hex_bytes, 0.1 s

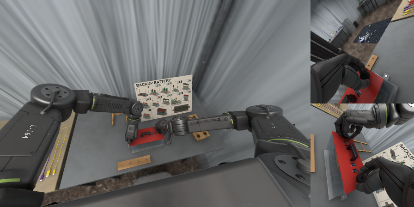R 30 612 255, 1 100 0, -77 1 64, 22, tips 12 23 104, 20 59 106, 4 57 105, -9 36 47, -19 35 43. L -136 611 220, 0 100 1, 22 -1 98, 22, tips 13 -22 104, 21 -57 105, 6 -58 106, -9 -36 47, -18 -35 43. Base. Camera 754, 0 80 61, 100 0 0

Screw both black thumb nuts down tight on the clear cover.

8008008007FD7FF610A837FB7EF8007FE8168007FE8158018008008008008008008028018077FA7F9620A978048138008007F48007FE7F27FF800800800800800800800800800
